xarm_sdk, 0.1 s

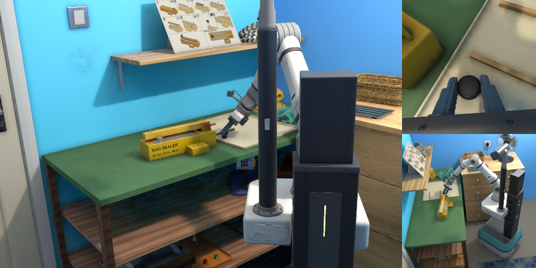R 581 357 37, 10 65 -75, 99 -16 -1, 31. Base. Camera -1305 112 624, 94 17 -30, 17 -98 -5
arm.set_servo_cartesian([581.1, 356.5, 36.5, -179.4, -41.1, 80.6])
arm.set_gripper_position(240)
base.move(0.0, 0.0, 0.0)

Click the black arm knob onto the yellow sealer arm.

arm.set_servo_cartesian([579.9, 356.6, 46.2, -179.4, -41.1, 80.6])
arm.set_gripper_position(1)
